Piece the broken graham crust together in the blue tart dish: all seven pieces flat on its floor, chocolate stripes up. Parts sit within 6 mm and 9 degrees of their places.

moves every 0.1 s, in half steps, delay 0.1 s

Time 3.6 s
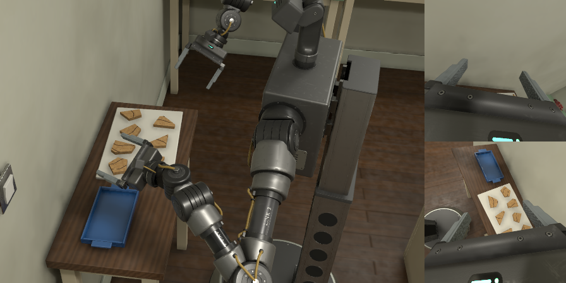C540 R496748623450573454413460531110e554650691 L446746526415507553546457578110e537772444

hold
B500500504
B500500514
B501500528
L501500497e505490496 B501500542
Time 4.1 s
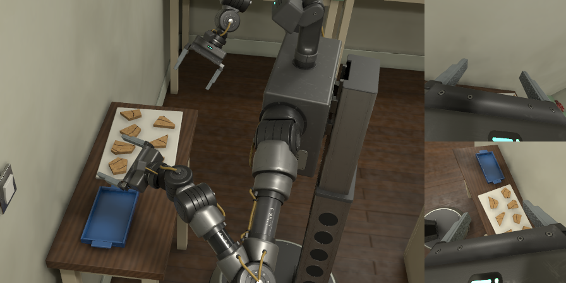C540 R495748621451573452413460528110e553650690 L447746523414507551544458579110e539772443

R498500496 L500500496e507486492 B502500554
Le507488492 B502500564
R501500497 L503500496 B502500572
Le505492496 B502500576
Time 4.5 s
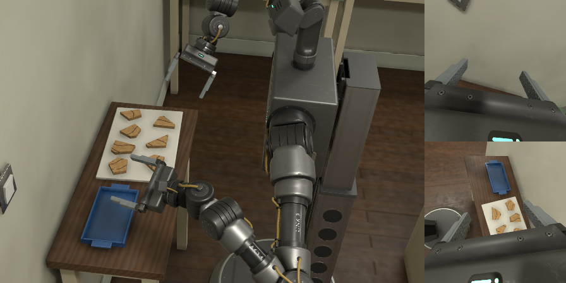C540 R489749605460573445409460514110e537650683 L458746500407507536530458585110e560770437

B502500578
B502500578
B502500573
B503500567
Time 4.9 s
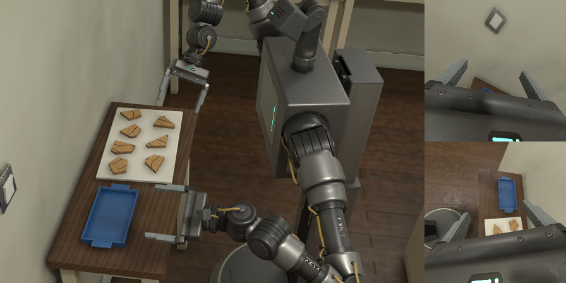C540 R487748582473573438408460493110e516650669 L480746473401507515510457590110e594769433

B502500559
B501500549
L499500503e495508503 B501500536
L499498503e493512503 B501500521
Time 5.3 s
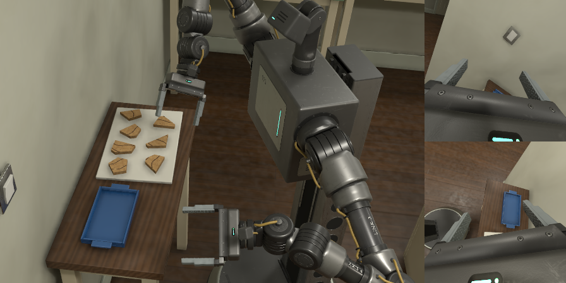C540 R488749566483573434411460479110e501650655 L499746457400507499496457590110e619769437

R497500504 Le490512503
R497500504 L495500503e488514503
hold
hold
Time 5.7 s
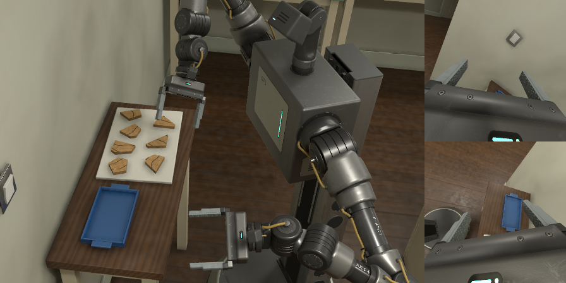C540 R488748564485573434411460476110e498650652 L501746455400507496494457590110e623772439

hold
R500500500
hold
hold
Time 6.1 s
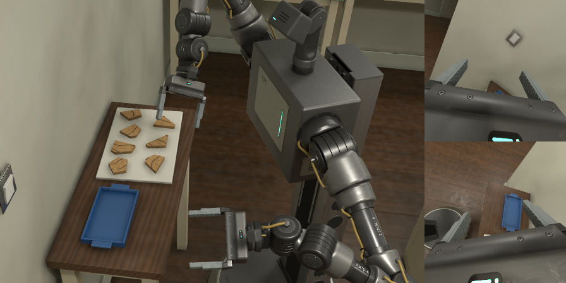C540 R488748564485573434411460477110e498650652 L501746455400507496494457590110e622772439

hold
hold
hold
R498502501
R494506505501504497500
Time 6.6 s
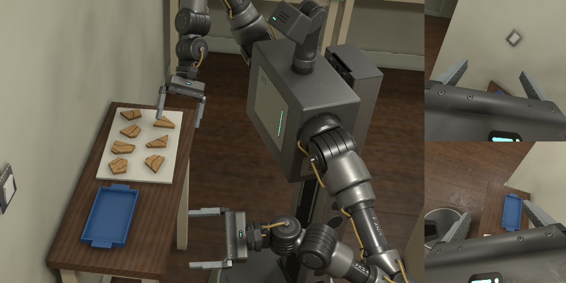C540 R488748564485573434411460477110e498650652 L501746455400507496494457590110e622772439

R485516510498510492500e473520513
R477528516498518487500e452538525
R467540523498524483500e437556535
R458552533499530480500e431568540
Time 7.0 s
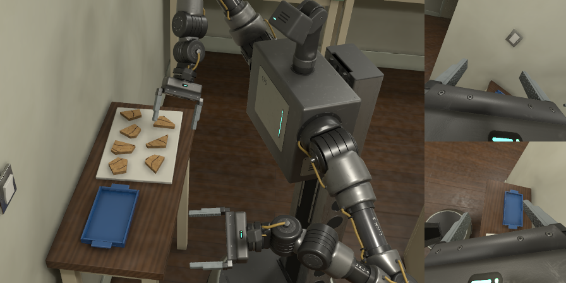C540 R485752566484574435407466484110e493654655 L501746455400507496494457590110e622772439

R453564545499536476500e426584549
R449578556502542472500e425600556
R449590569504546471500e431616564
R451600582507550472500e443622565
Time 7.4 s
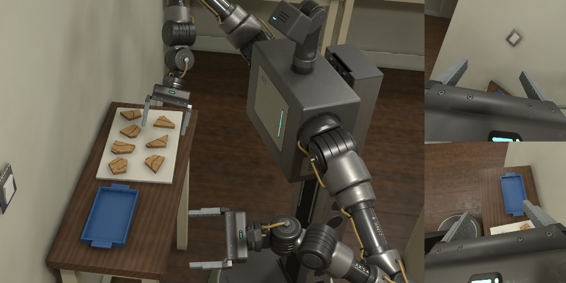C540 R475766575481577439402482509110e479670664 L501746455400507496494457590110e622772439

R458610596509554473500e454628569
R465612606512556474500e470626570
R476612616515554475500e486622571
R488608621518552478500e499612572
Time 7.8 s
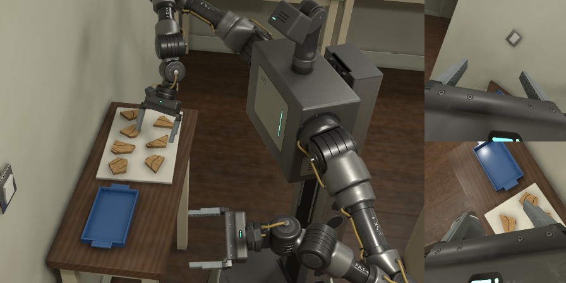C540 R467787594476585453410499544110e469696679 L501746455400507496494457590110e622772439

R499600623519548480500e510598562
R507588616519544484500e517586558
R511572606518536487500e521568548
R514558589515530490500e522554541
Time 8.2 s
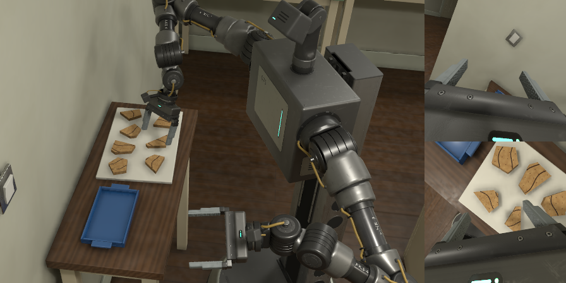C540 R467806618476593471428503570110e471716692 L501746455400507496494457590110e622772439

R513542567513522494500e518534527
R509524542509514496500e509520514
R506512522
hold
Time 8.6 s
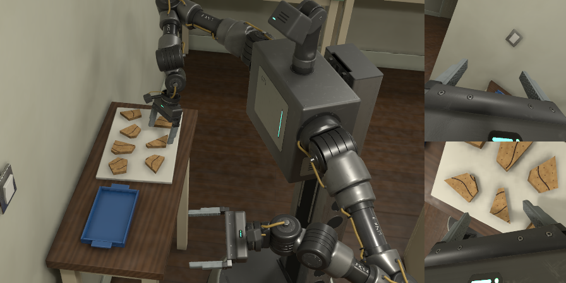C540 R469814630477595482439500579110e475724699 L501746455400507496494458590110e622772439

hold
hold
R500504500500500500460
R500510500500500500460
R498518501500502500460
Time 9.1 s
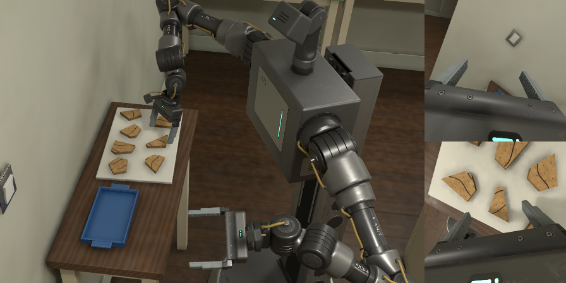C540 R469815631477596482439500579099e475725699 L501746455400507496494458590110e622772438

R498526501500500500470
R501530502
R501532502500500500500
R500526500
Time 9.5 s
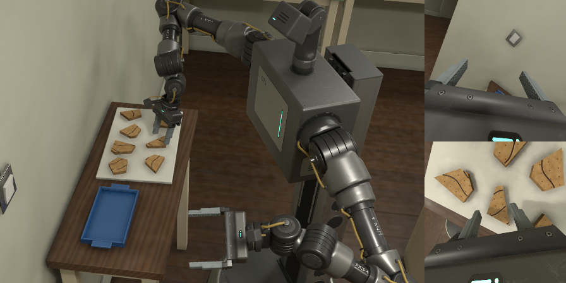C540 R469820631477596482439500579061e475729699 L501746455400507496494457590110e622772438

R500522500
R500512500
R500508500
hold
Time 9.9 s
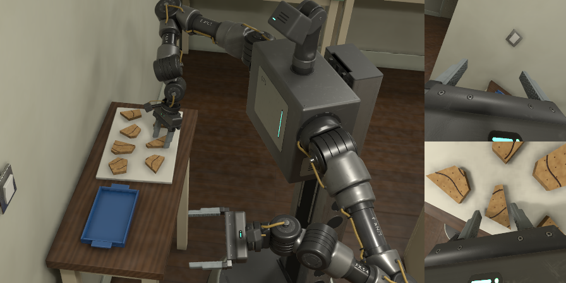C540 R469824631477596482439500579061e475732699 L501746455400507496494457590110e622772438

hold
hold
R500500500500500500483
hold
hold
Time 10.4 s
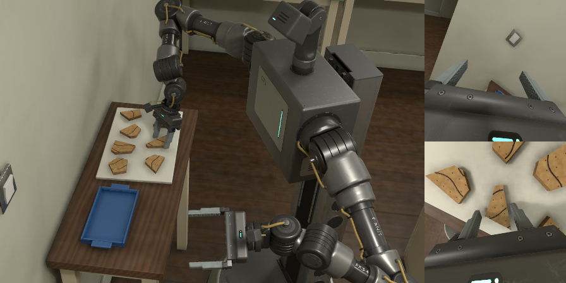C540 R469824631477596482439500579060e475732699 L501746455400507496494457590110e622772438

hold
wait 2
R500496500
R499488498
R496476491500504500500
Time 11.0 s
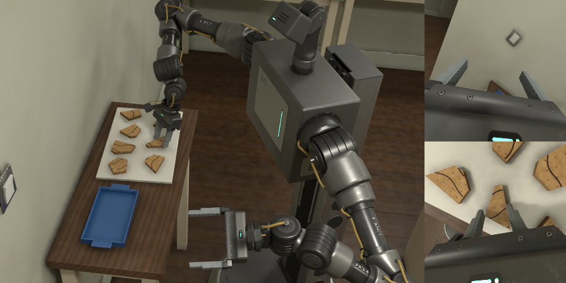C540 R469824631477596482439500579047e475732699 L501746455400507496494457590110e622772439

R489466477502508499500
R476464450502516499500
R463468420501524497500
R450480397501532497500e430462360
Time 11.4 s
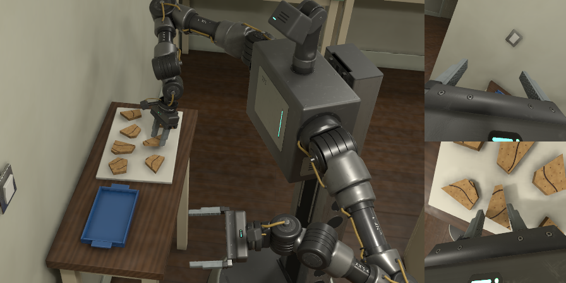C540 R466818624476596484445500584047e470727692 L501746455400507496494458590110e622772438

R446490388502536499500e438466344
R446498384502536499500
R446500384502536499500
R445502382500538500500
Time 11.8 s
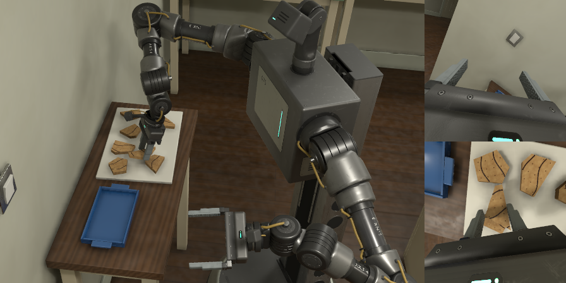C540 R455816602475596491467500594047e458721663 L501746455400507496493457590110e622772439

R444506385499538503500
R445510382499538503500
R447512386499536503500
R453514398499530503500
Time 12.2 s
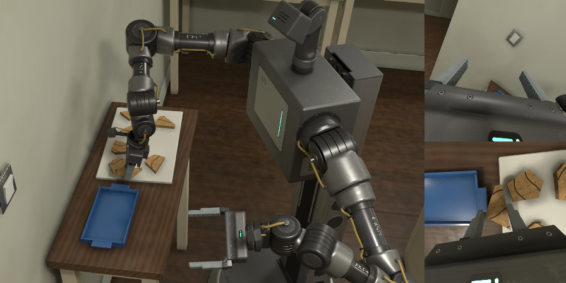C540 R444817579473596498493500600047e455723636 L501746455400507496493458590110e622772439

R462512421500524504500
R473508449500516504500
R485504474499510503500
hold
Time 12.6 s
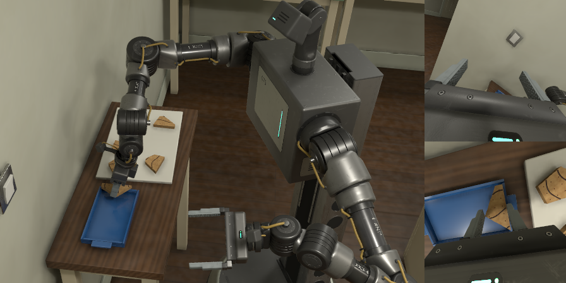C540 R438820564471596503508499600047e458726617 L501746455400507496494457590110e622772439

hold
hold
R500500500
hold
hold
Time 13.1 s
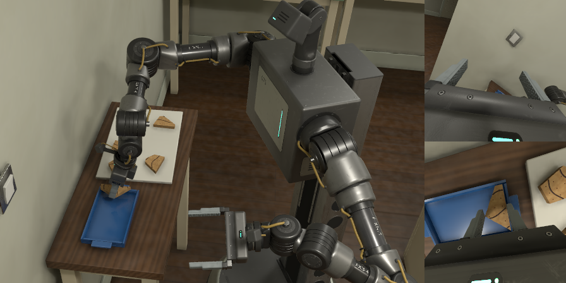C540 R437820564471596503509500600047e458727616 L501746455400507496494457590110e622772439

R499502503
R499506503
R499510503
R498510501
R500512500
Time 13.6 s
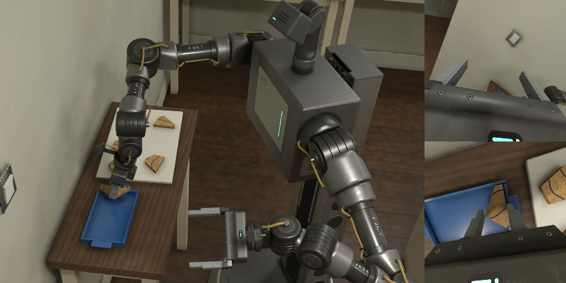C540 R437821564471596503509500600047e458728616 L501746455400507496494457590110e622772439

R500512500e502500495
R501512502e500502496
R500508500
R500506500
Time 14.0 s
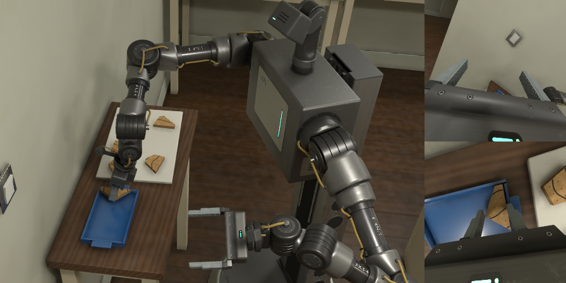C540 R437823564471596503509500600047e458728615 L501746455400507496494457590110e622772439

R500504500500498500508
hold
R500502500500500500500
hold
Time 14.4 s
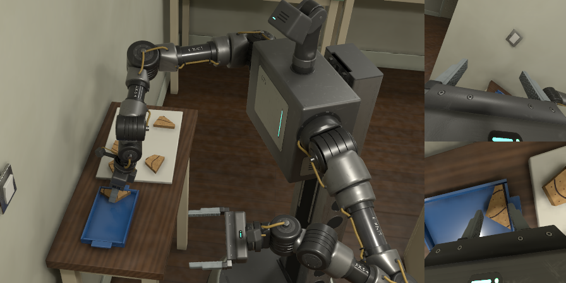C540 R437824564471596503508500600055e458729615 L501746455400507496494457590110e622772439

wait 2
R501494502
R502484504500500500521
R503466512496502502500
R508454525494504501500
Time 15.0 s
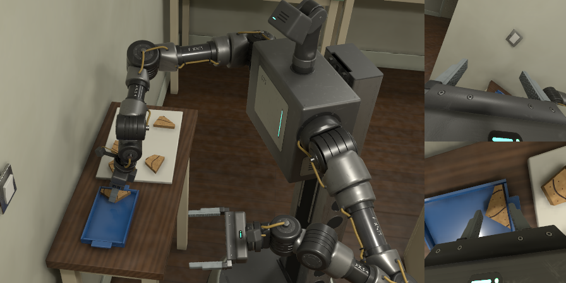C540 R437823564471596503509500600055e458728615 L501746455400507496494457590110e622772439

R514450556488510503500
R523456584487516504500e488448595
R530472612483522506500e491456615
R535488623483524506500e497478626
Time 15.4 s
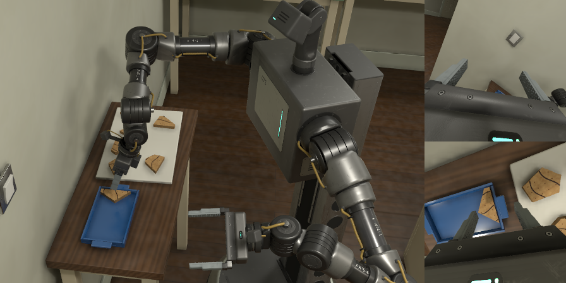C540 R440814574468595498515507599076e456721629 L501746455400507496494457590110e622772439

R539498630483524506500e504496632
R537500631487524506500
R536502629493526503500
R536500629496528500500
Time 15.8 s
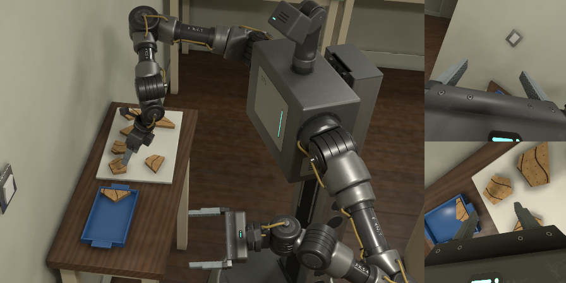C540 R447812599463593493530519594076e457718654 L501746455400507496494457590110e622772439

R535500627501528497500
R537502631506528495500
R536504629512528492500e531492578
R536508629513530489500e536494578
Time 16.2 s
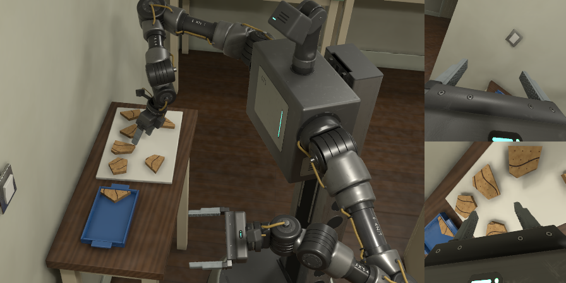C540 R454812624463593499547519586076e462719675 L501746455400507496494458590110e622772439

R535512627514530487500e541500580
R534518626514530487500e545508578
R531518610512526488500
R526514590510522488500
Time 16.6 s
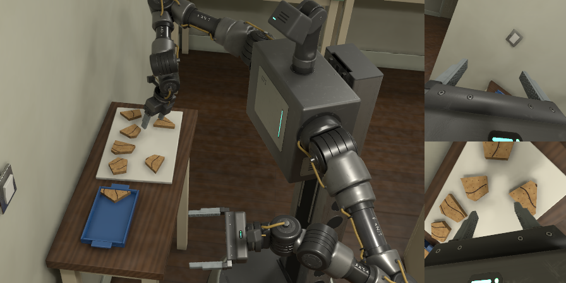C540 R461815650472595514565508576076e470719691 L501746455400507496494457590110e622772439

R517510558506514490500
R509504531504508494500
R503502512
hold
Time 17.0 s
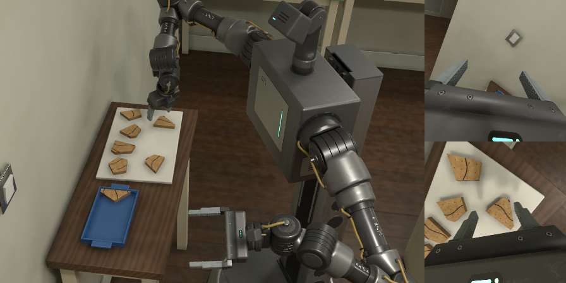C540 R465817663480596520573501568076e477721700 L501746455400507496494458590110e622772438

hold
hold
R498506501
R498514501
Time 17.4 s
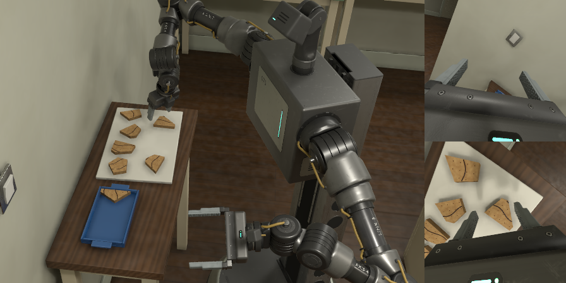C540 R465817663480596521573500568076e477721701 L501746455400507496494457590110e622772438

R498522501
R501528502
R500526500
R501522502
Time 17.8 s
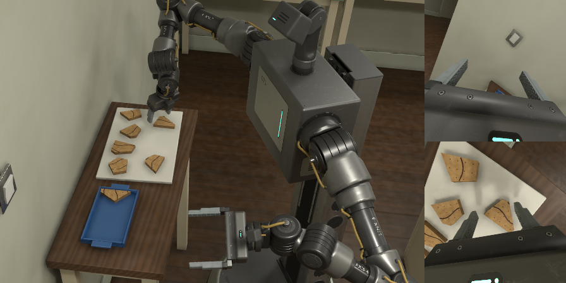C540 R465821663480596521573500568076e476723700 L501746455400507496494457590110e622772438

R500512500
R500508500
hold
hold
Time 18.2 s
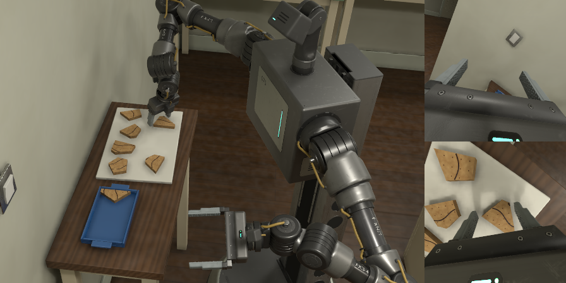C540 R465824664480596521573500568076e476725700 L501746455400507496494458590110e622772438

hold
R500500500502500499483
hold
hold
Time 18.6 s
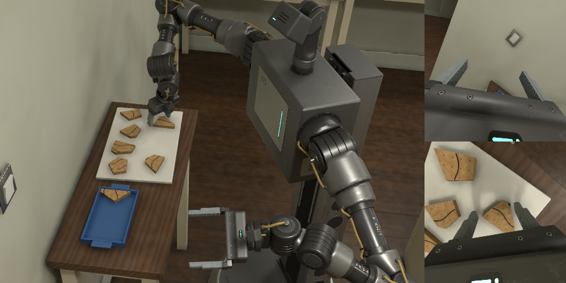C540 R465824664481596522573500568069e475725699 L501746455400507496494458590110e622772438

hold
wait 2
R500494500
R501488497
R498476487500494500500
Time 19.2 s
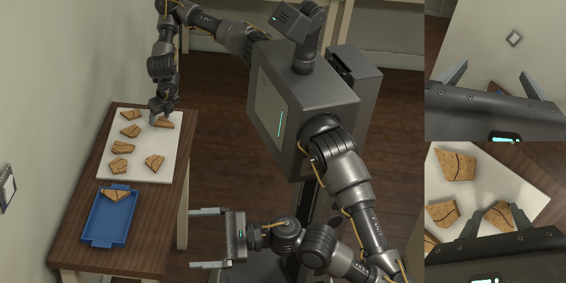C540 R465824664481596522573499568062e475725699 L501746455400507496494457590110e622772438

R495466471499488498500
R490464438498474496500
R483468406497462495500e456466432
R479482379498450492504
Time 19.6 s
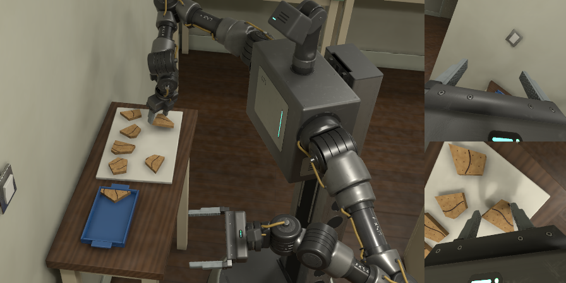C540 R464818658480596519567499574064e473722696 L501746455400507496494458590110e622772438

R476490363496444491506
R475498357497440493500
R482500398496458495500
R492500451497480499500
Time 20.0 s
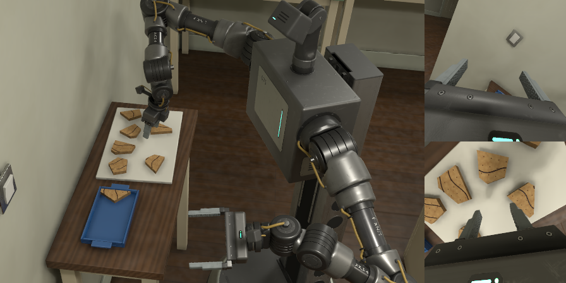C540 R459815632479597510536498593060e462718676 L501746455400507496493457590110e622772439

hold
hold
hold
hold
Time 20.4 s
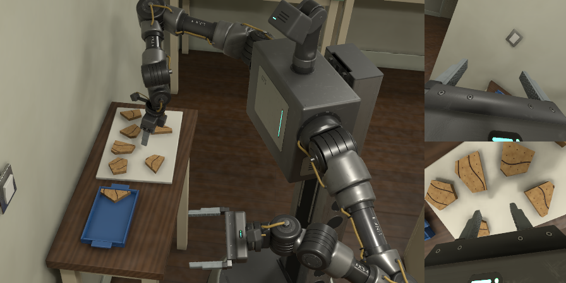C540 R458815626479598507528499596060e461719672 L501746455400507496494458590110e622772439

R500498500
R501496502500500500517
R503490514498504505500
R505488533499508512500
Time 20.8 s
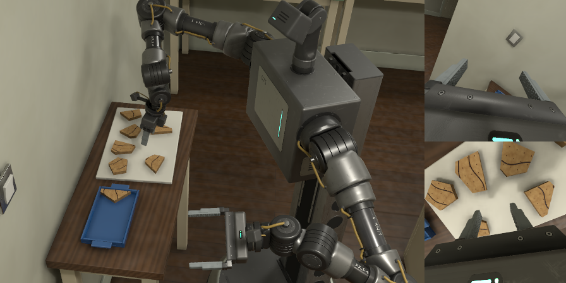C540 R458815626479598507528499596060e461718672 L501746455400507496494457590110e622772439

R508492567500516518500e518490542
R510498593501524520500e524486550
R511508606504528518500e524496550
R512516599509528514500
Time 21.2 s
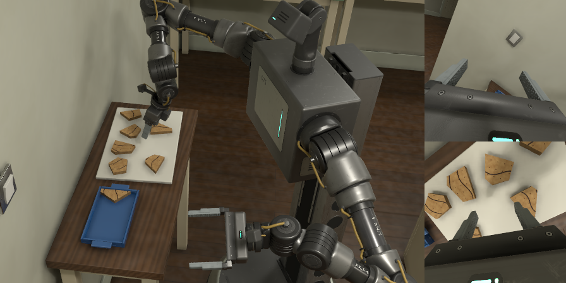C540 R460814637470595510537502593077e464716680 L501746455400507496494457590110e622772439

R509516569510520506500
R503510539508512503500
R501504515
hold
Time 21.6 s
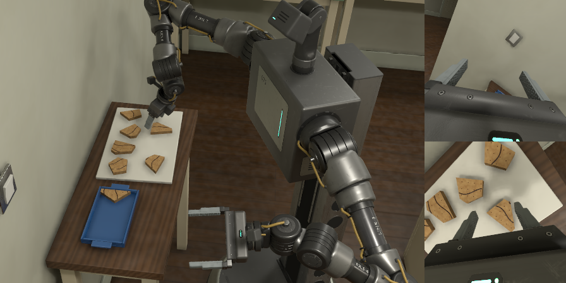C540 R461816652466592519550501587077e467718685 L501746455400507496494458590110e622772439

hold
hold
R500508500
R500516500
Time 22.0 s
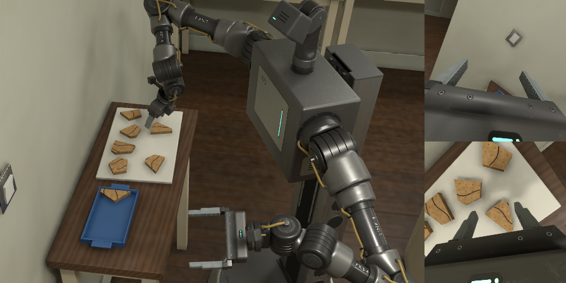C540 R461817653466592520551500586077e466719685 L501746455400507496494458590110e622772439

R498524501
R498528501
R500526500
R501520502
